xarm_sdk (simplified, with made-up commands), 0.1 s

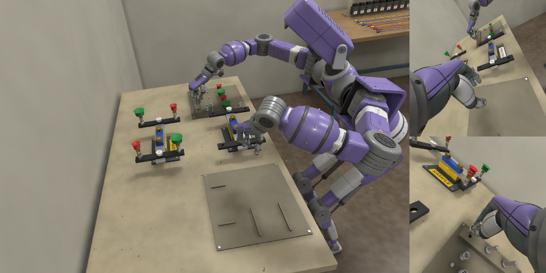R 637 -311 84, 7 1 -100, 98 17 7, 0, tips 15 37 124, 17 57 126, 6 44 66, -10 41 58. L 506 247 196, 0 0 -100, -38 93 0, 42, tips 15 -18 124, 24 -75 126, 6 -75 125, -10 -40 66. Base. Camera 706 982 825, -5 -80 -60, -99 13 -9
right.set_servo_cartesian([636.8, -311.3, 84.2, 176.0, 0.3, 99.9])
right.set_gripper_position(0)
right.move_thumb(15.2, 36.8, 124.4)
right.move_index(16.7, 57.0, 125.6)
right.move_middle(6.3, 44.2, 65.9)
right.move_ring(-10.0, 41.2, 58.1)
left.set_servo_cartesian([506.1, 246.7, 196.1, 179.8, 0.2, -157.9])
left.set_gripper_position(370)
left.move_thumb(15.2, -18.4, 124.4)
left.move_index(24.2, -75.3, 125.6)
left.move_middle(6.2, -75.1, 125.3)
left.move_ring(-9.9, -40.1, 65.7)
base.move(0.0, 0.0, 0.0)

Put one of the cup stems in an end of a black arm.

right.set_servo_cartesian([630.1, -269.8, 106.2, 176.1, 0.3, 100.0])
right.move_thumb(16.1, 45.4, 121.8)
right.move_index(17.8, 48.6, 122.9)
right.move_middle(6.3, 44.1, 65.3)
right.move_ring(-10.0, 41.4, 57.7)
left.set_servo_cartesian([506.1, 247.0, 196.0, 179.8, 0.2, -157.9])
left.set_gripper_position(368)
left.move_thumb(15.1, -18.6, 124.3)
left.move_index(24.2, -75.2, 125.6)
left.move_middle(6.1, -74.9, 125.4)
left.move_ring(-9.9, -39.9, 65.7)
base.move(-0.2, 0.1, 0.0)
